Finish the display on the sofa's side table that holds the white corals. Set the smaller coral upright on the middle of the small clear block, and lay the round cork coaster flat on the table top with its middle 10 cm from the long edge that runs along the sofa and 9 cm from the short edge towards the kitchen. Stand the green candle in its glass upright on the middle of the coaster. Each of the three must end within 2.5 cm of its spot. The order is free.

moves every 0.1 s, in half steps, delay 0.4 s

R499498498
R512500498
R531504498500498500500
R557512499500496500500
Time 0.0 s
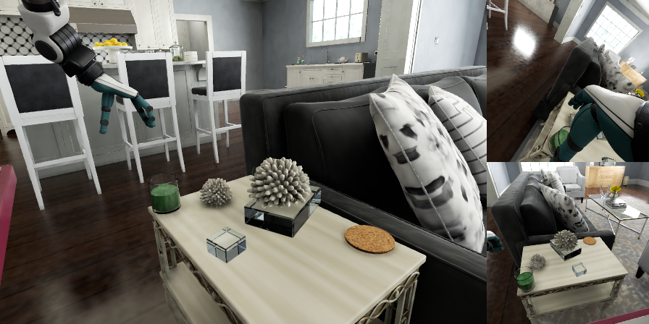C520 R420541434500600500582500558096t515488623i521606624m504606625r487607622e418420352

R580524499500494500500
R590534498500492500500
R599542499502490499500
R593548499502490499500
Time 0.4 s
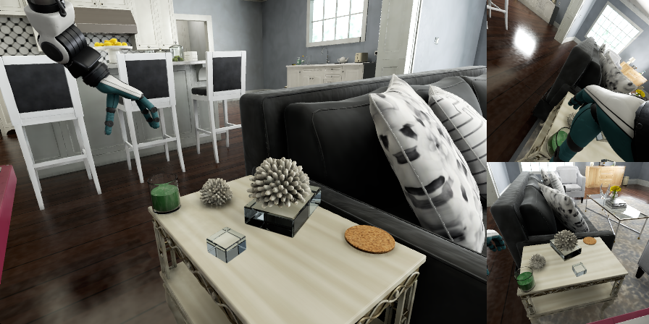C520 R425543434500600500581500559096t515488623i521606624m504606625r487607622e419421353

R595554499500490500500
R589556501500488500500
R591562500500488500500
R582562499502490499500
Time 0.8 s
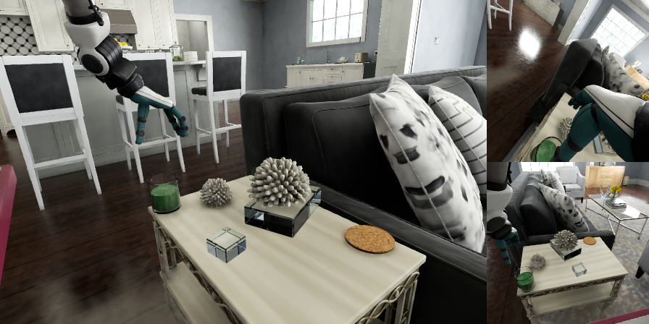C520 R444551434500600500577500564096t515488623i521606624m504606625r487607622e426423355

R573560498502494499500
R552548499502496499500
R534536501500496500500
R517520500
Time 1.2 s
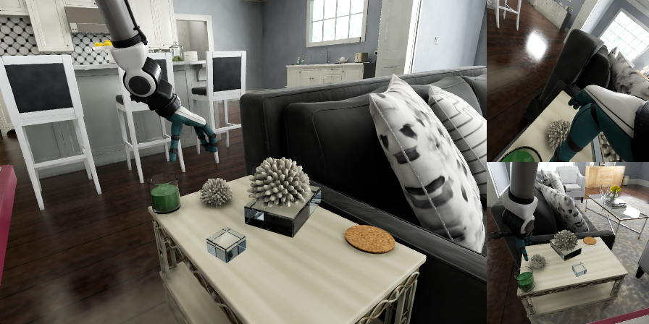C520 R464564434500600499571501570096t515488623i521606624m504606625r487607622e434431362

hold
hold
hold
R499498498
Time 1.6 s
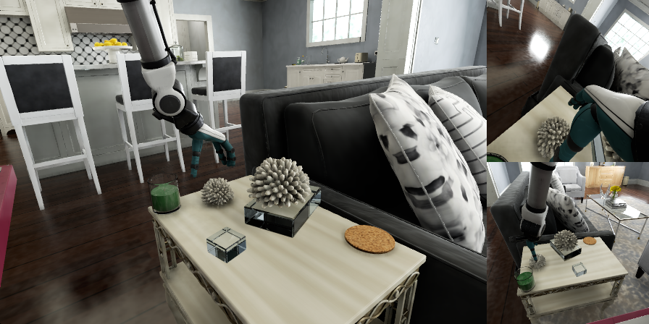C520 R474574434500600499569501572096t515488623i521606624m504606625r487607622e445439366

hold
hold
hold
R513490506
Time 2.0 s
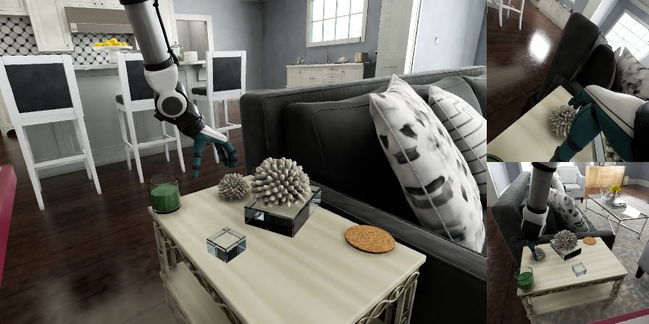C520 R474575434500600500569500572096t515488623i521606624m504606625r487607622e447440366

R529482517502496499500
R550476529502492499500
R563476535500490500500
R568488538500488500500e520522508
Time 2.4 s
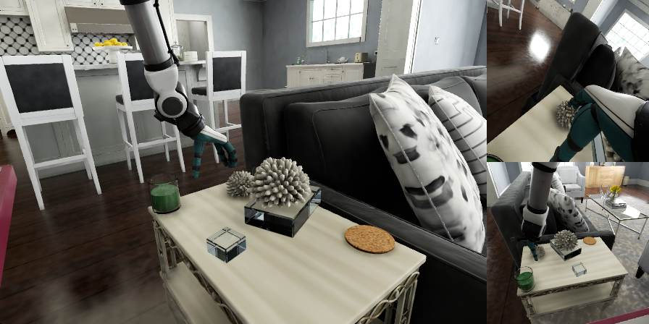C520 R475575434500600500569501572096t515488623i521606624m504606625r487607622e447440366

R556502533502490499500
R537514521502494499500
R516520509502496499500
R503512503
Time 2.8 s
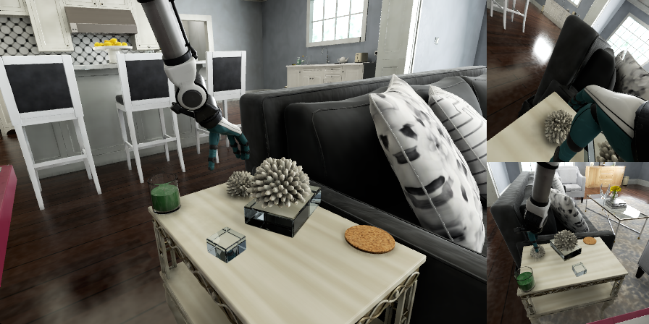C520 R486571441500600500565500576096t515488623i521606624m504606625r487607622e450441366

hold
hold
hold
hold
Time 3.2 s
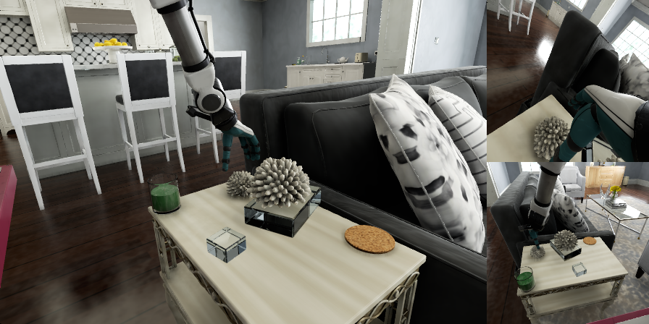C520 R493575445500600500561500579096t515488623i521606624m504606625r487607622e456446368

hold
R497496497
hold
hold
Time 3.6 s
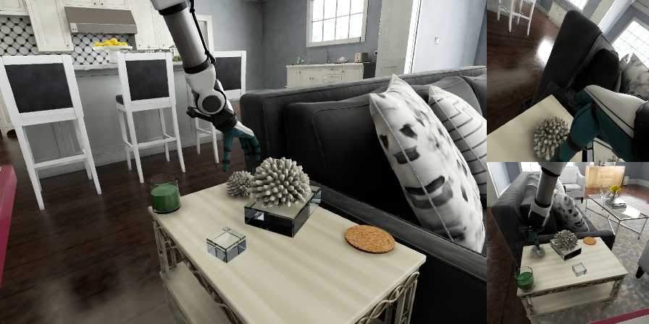C520 R493575445500600501561499579096t515488623i521606624m504606625r487607622e457447368

R499496498
hold
R499498498r500497500
R500510500t500506502i500497501m500498500
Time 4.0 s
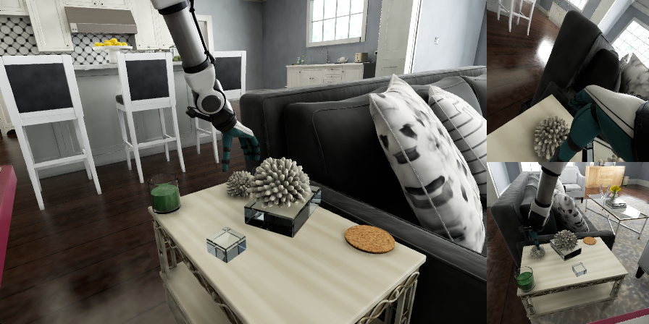C520 R493575445500600501561499579096t515488623i521606624m504606625r487607622e457447367

R499526503498500501500t500503501m500497500
R499544504t500507502i500496501
R499554504t500499500i500499500e517548519
R503556501i500501500e522548515
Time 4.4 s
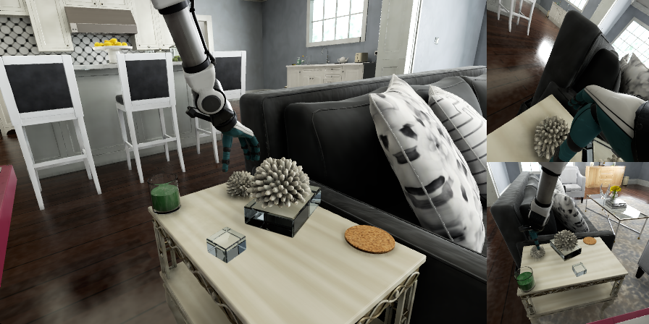C520 R493575445500600501561499579096t515488623i521606624m504606625r488605622e457447367

R499548503e523544511
R500536500e521534505
R499522498e514522504
R497508499e507512502
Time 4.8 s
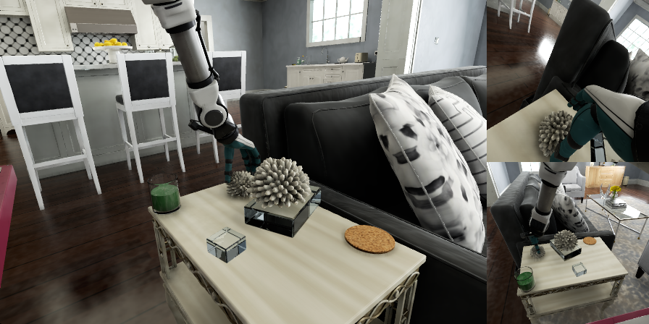C520 R493585446500600500561500579095t515492624i521602625m504604625r488604622e460454370

Re503504501
hold
hold
Rt500506500i500495500m500495500r500495500
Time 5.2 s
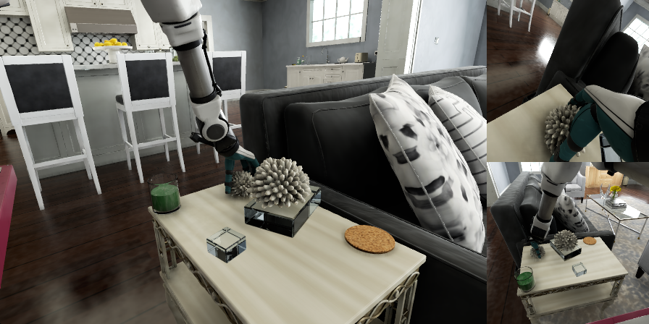C520 R493592446500600500561500579096t515491624i521603625m504604625r488604622e463461372

hold
Rt500506500i500495500m500495500r500495500
Rt500500501i500495500m500495500r500495500
Rt500499500i500495500m500499500r500495500
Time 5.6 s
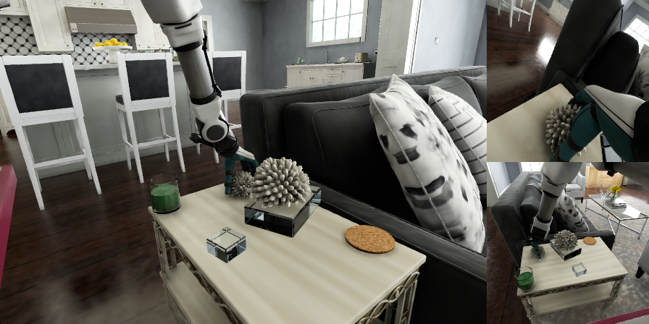C520 R493593446500600500561500579096t515491624i521603625m504603625r488603622e464461372

Ri500495500r500495500
Rt500503500i500499500m500499500r500495500
Rt500512502i500495501m500496500r500497500
Rt500520503i500491501m500494500
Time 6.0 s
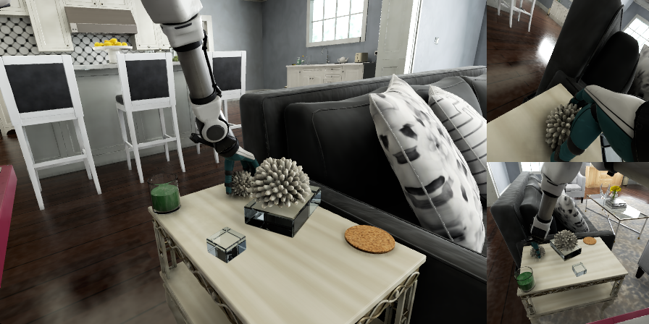C520 R493593446500600500561500579087t515495625i521595625m504597625r488596622e464461372

Rt500522502i500489501m500494500r500497500
Ri499488500m500492500r500496500
hold
hold
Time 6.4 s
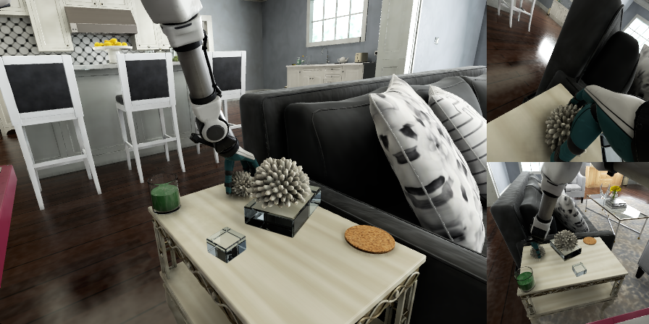C520 R493593446500600500561500579084t515496625i521593626m504597625r488592622e464461372

Rr501496500
R499490498
R499474498
R500454500
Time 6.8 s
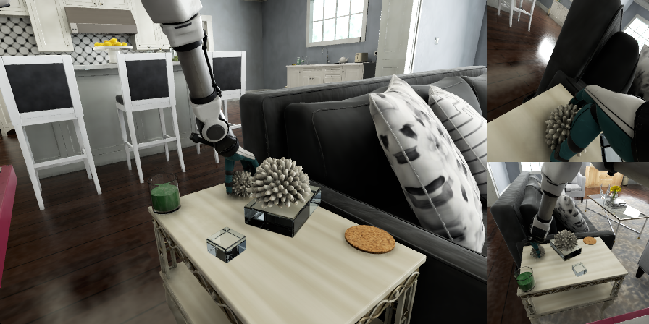C520 R493592446500600500561500579082t515497625i521592625m504596625r487592621e463461372

R500440500
R500440500
R497452499
R499472498
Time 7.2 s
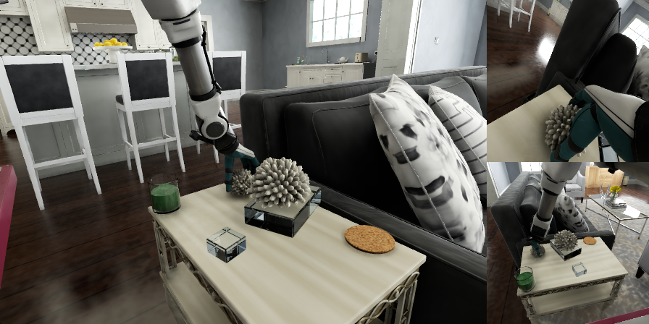C520 R493590446500600500561500579082t516497625i521592625m504596625r488591621e463459371

R497486499
Rt498521501m501494500
R499496498
hold
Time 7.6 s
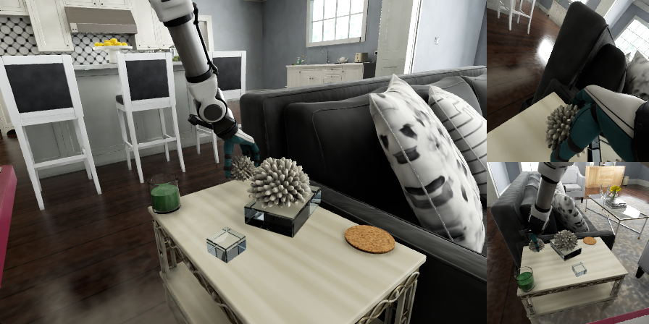C520 R493579446500600500561500579082t516497625i521592625m504596625r488591621e459451369

R491496493
R474496481e500488494
R458494459
R441492440
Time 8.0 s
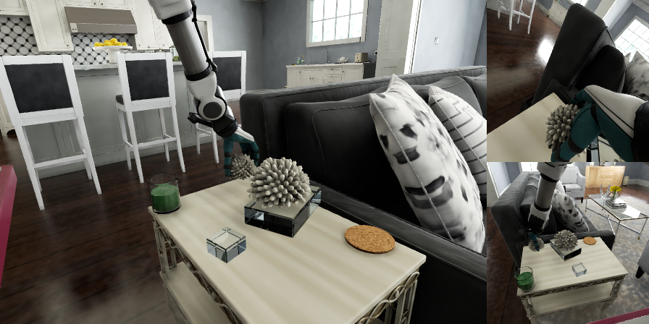C520 R493579446500600500561500579082t515497625i521592625m504596625r488591621e458450369

R437492422e521464469
R440494413500498500500e517464469
R449494403t501521501e534470463
R462494397e554478456
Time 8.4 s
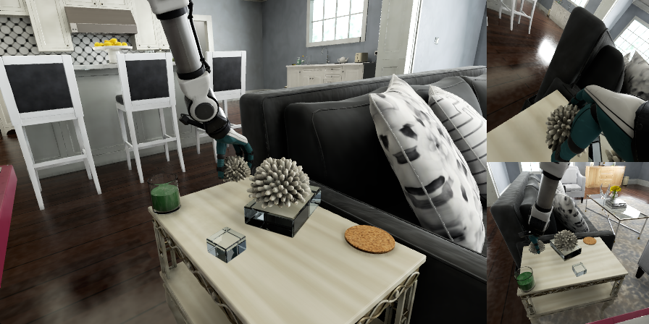C520 R487579440500600500561500579082t514497625i521592625m504596625r488591621e459448367

R474496390e576488446
R490496391498498501500e589498439
R505498388e595504431
R519498392e600514423
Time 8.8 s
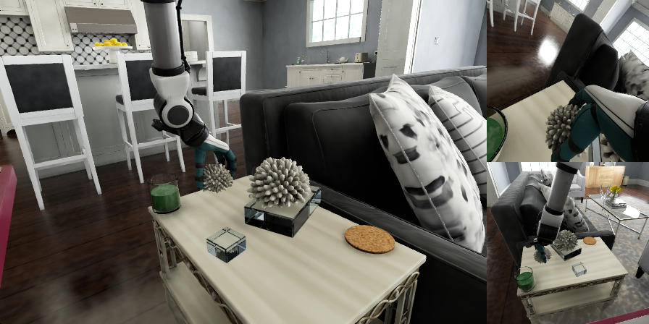C520 R475578421500600501560499580082t515497625i521592625m504596625r488591621e465440360

R531502396e601520414
R543504400e602528403
R546510414e598538398
R543516434500498500500e575538419
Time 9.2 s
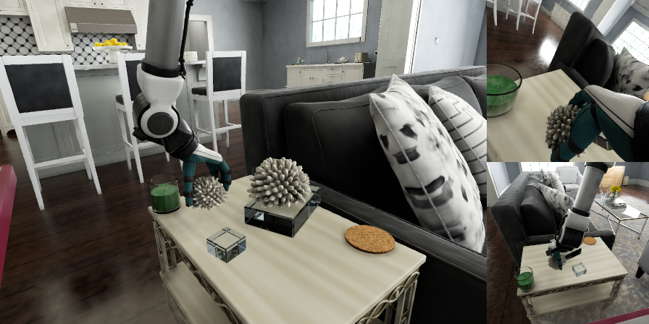C520 R474578398501600500560500580082t515497625i521592625m504596625r488591621e482439347

R529520460
R513522483
R502518495
hold
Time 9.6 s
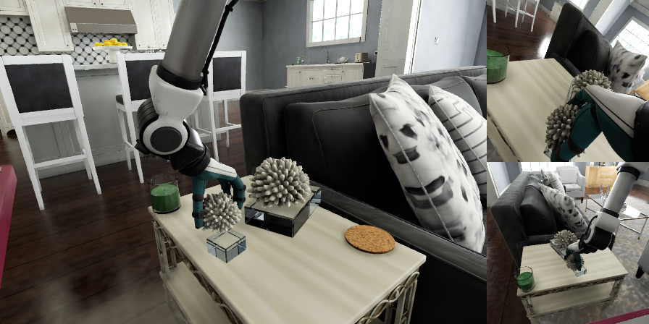C520 R483580379500600500560500580082t515497625i521592625m504596625r488591621e504444327

hold
R498498501
hold
Rt500510501i500495500m500497500r500498500
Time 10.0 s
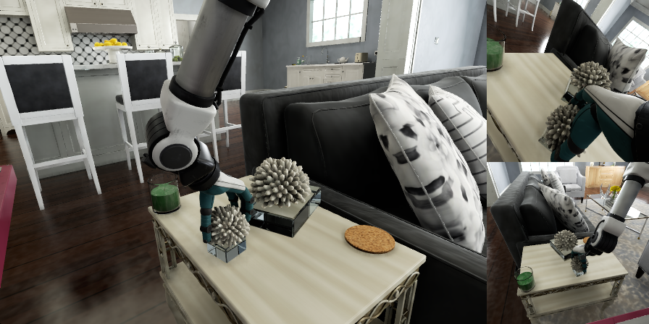C520 R486584375500600500559500581082t515496625i521592625m504596625r488591621e510450321

Rt501500500i500500501m500500501r500500501
Rt500498500i500502500m500502500r500502500
Rt500496500i500504500m500504500r500504500
Rt500493499i500512499m500510500r500516499
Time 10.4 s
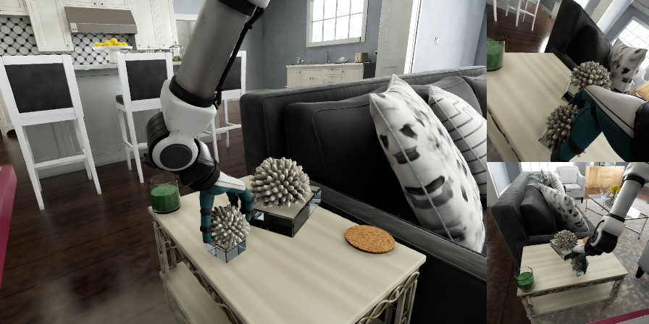C520 R486584375500600500559500581083t515496625i521592625m504596625r488591621e510450321

Ri500510500r500514500
Rt500497499i500507499m500505500
Rr500501500
hold
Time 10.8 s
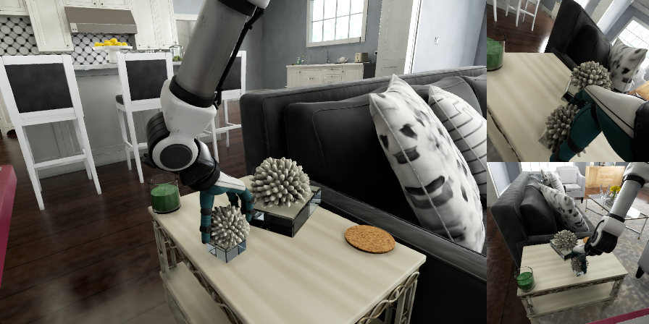C520 R486584375500600500559500581091t515492624i521596625m504599625r487595622e510450322

hold
hold
hold
hold
